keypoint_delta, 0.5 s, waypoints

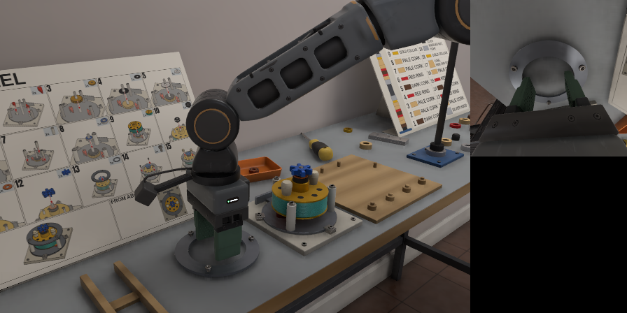R -30 347 546, 0 100 0, -50 0 87, 53. Base. Camera 1119, 0 36 93, 100 1 0

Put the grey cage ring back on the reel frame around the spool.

R499508500506500490495500509 B500500500
